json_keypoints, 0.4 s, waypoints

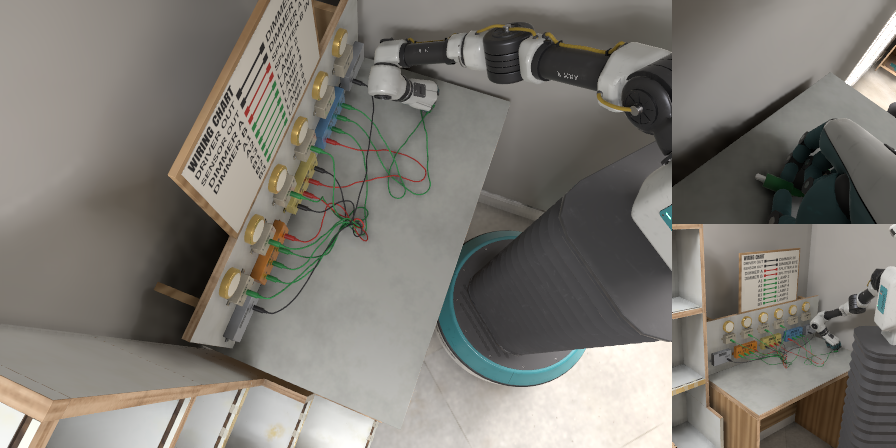R 103 -622 775, -14 -25 -96, -88 48 0, 0, tips 18 35 105, 19 56 107, 7 44 63, -10 43 56, -22 42 51. Base. Camera 581 -51 1985, -8 -28 -96, -89 46 -6
{"arm": {"points": [120.3, -592.2, 890.3, 112.2, -627.3, 775.4, 94.4, -617.5, 775.4], "thumb": [18.0, 35.1, 105.3], "index": [19.2, 56.4, 107.1], "middle": [6.7, 44.4, 63.1], "ring": [-9.9, 42.8, 55.7], "little": [-22.0, 42.1, 51.2]}, "base": [0.0, 0.0, 0.000]}

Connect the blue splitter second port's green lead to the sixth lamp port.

{"arm": {"points": [122.5, -593.8, 919.4, 115.0, -629.8, 804.7, 97.1, -620.7, 804.8], "thumb": [17.9, 38.2, 104.4], "index": [19.4, 52.4, 105.1], "middle": [6.7, 45.4, 62.1], "ring": [-9.8, 43.3, 55.5], "little": [-21.4, 41.3, 51.7]}}
